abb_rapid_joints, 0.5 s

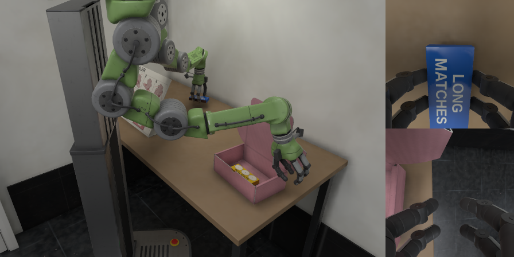R joints -1 -28 77 50 149 95 -155, 549 -200 923, 35 -4 -94, 57 -79 24, 24, tips 18 -20 147, 18 20 146, -18 20 147, -18 -20 147. L joints 64 24 25 39 146 106 -35, 308 669 834, -1 0 -100, 47 88 0, 45, tips 18 30 146, 18 -31 146, -18 -30 146, -18 30 146. Torso joints 787. Base. Camera 170 -972 1541, 5 87 -49, 100 -6 0
T_ROB_R: MoveAbsJ [-0.9,-27.6,77.1,50.4,148.8,95.3,-155.5], vmax, fine, tool0;
T_ROB_R: g_MoveTo 23.9;
T_ROB_R: Set_thumb [18.2,-20.2,146.6];
T_ROB_R: Set_index [18.4,19.7,146.4];
T_ROB_R: Set_middle [-18.4,20.0,146.8];
T_ROB_R: Set_ring [-18.4,-19.9,146.8];
T_ROB_L: MoveAbsJ [64.1,23.8,25.0,38.8,146.1,105.9,-35.4], vmax, fine, tool0;
T_ROB_L: g_MoveTo 44.6;
T_ROB_L: Set_thumb [18.3,29.8,146.1];
T_ROB_L: Set_index [18.4,-30.9,146.2];
T_ROB_L: Set_middle [-18.4,-30.4,146.1];
T_ROB_L: Set_ring [-18.4,30.3,146.1];
Set_torso [786.7];
Set_base [0.0,0.0,0.0];

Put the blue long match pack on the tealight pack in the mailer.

T_ROB_R: MoveAbsJ [-0.8,-27.6,77.1,50.3,148.8,95.2,-155.5], vmax, fine, tool0;
T_ROB_R: g_MoveTo 23.8;
T_ROB_R: Set_thumb [18.2,-20.3,147.2];
T_ROB_R: Set_index [18.4,19.9,147.2];
T_ROB_R: Set_middle [-18.4,20.2,146.9];
T_ROB_R: Set_ring [-18.4,-20.2,146.9];
T_ROB_L: MoveAbsJ [61.9,26.8,28.7,37.1,142.3,113.4,-39.2], vmax, fine, tool0;
T_ROB_L: g_MoveTo 29.9;
T_ROB_L: Set_thumb [18.2,20.9,144.0];
T_ROB_L: Set_index [18.4,-17.7,143.1];
T_ROB_L: Set_middle [-18.4,-17.5,143.2];
T_ROB_L: Set_ring [-18.4,17.7,143.1];
